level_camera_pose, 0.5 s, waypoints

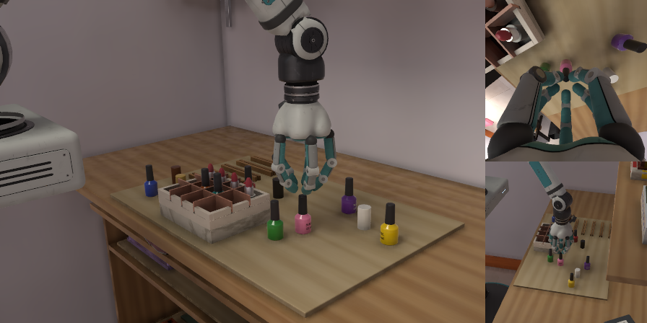R 93 305 832, 0 100 0, 75 0 -66, 24, tips 0 -20 146, 19 -6 146, 11 16 147, -12 16 147, -19 -6 146. Base. Camera 1270, -1 30 95, 100 5 0
R523576458500600500575500434024t500500500i500500500m500500500r500500500l500500500 B500500500

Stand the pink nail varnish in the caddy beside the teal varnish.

R523583458500600500575500434011t500506500i493502500m496493500r505493500l505502500
